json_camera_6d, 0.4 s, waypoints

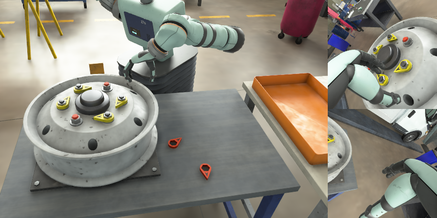R -395 -458 1033, -4 77 63, -64 47 -61, 81, tips 13 -10 103, 18 89 104, 3 90 105. L -74 -98 872, -5 78 63, 99 12 -8, 55, tips 13 -6 105, 18 -73 106, 3 -73 106. Base. Camera 783, 4 -77 -63
{"right": {"position": [-0.395, -0.458, 1.033], "rotation": [0.765, 0.431, -0.479, -0.643, 0.467, -0.607], "gripper": 0.081, "thumb": [0.013, -0.010, 0.103], "index": [0.018, 0.089, 0.104], "middle": [0.003, 0.090, 0.105]}, "left": {"position": [-0.074, -0.098, 0.872], "rotation": [0.136, -0.617, 0.775, 0.990, 0.121, -0.078], "gripper": 0.055, "thumb": [0.013, -0.006, 0.105], "index": [0.018, -0.073, 0.106], "middle": [0.003, -0.073, 0.106]}, "base": [0.000, 0.000, 0.000]}

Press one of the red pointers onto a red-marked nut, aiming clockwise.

{"right": {"position": [-0.396, -0.458, 1.033], "rotation": [0.765, 0.432, -0.479, -0.643, 0.466, -0.607], "gripper": 0.081, "thumb": [0.013, -0.010, 0.103], "index": [0.018, 0.089, 0.104], "middle": [0.003, 0.090, 0.105]}, "left": {"position": [0.009, -0.077, 0.887], "rotation": [0.237, -0.609, 0.757, 0.971, 0.178, -0.160], "gripper": 0.055, "thumb": [0.013, -0.005, 0.105], "index": [0.018, -0.073, 0.106], "middle": [0.003, -0.073, 0.106]}, "base": [0.000, 0.000, 0.000]}
